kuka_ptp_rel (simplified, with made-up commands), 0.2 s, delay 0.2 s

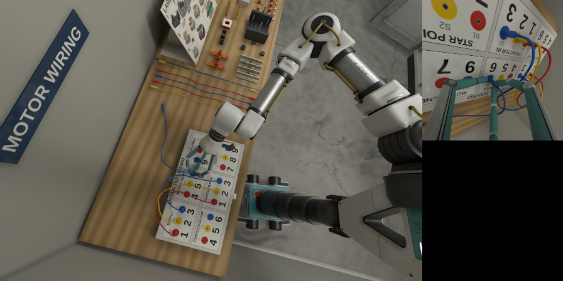R joints 79 64 -103 122 73 -35 -1, 546 -128 68, 29 54 -79, 36 70 62, 16, tips 0 -20 200, 6 9 197, -8 9 197. Torso joints 428. Base. Camera 565 -60 847, -10 -25 -96, -99 -7 12

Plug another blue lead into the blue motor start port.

PTP_REL {A1 -0.01, A2 0.04, A3 0.03, A4 0.13, A5 -0.15, A6 -0.04, A7 0.15}
GRIP(7.8)
